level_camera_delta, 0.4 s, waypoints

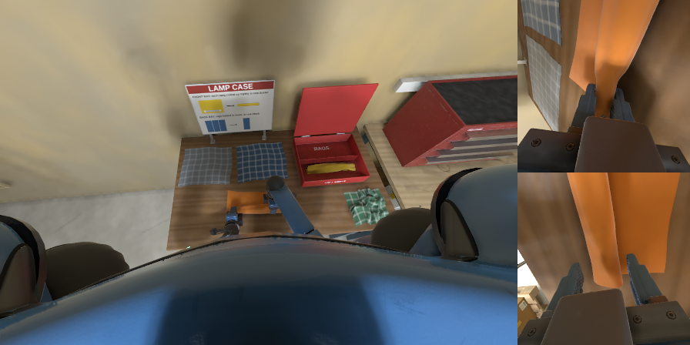R 68 865 253, 1 100 -10, -10 10 99, 62. L -128 888 227, -7 71 70, 7 70 -71, 24. Base. Head -6 63. Camera 919, 0 89 46, 100 0 0

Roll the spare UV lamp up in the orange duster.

R501501492535500504500 L500500500500500500493 B500500500
